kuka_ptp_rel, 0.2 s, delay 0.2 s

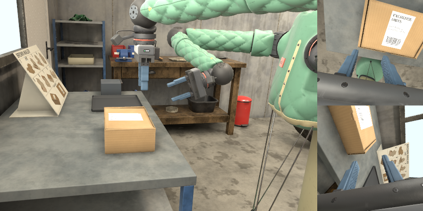R joints 93 15 -105 129 14 -96 16, 635 155 1004, 92 21 -34, 33 8 94, 50. L joints 125 57 -122 108 106 -82 58, 732 360 1073, 0 0 -100, 22 -97 0, 50. Torso joints 626. Base. Camera 660 1194 1248, 2 -96 -28, -100 -4 4

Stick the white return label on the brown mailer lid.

END
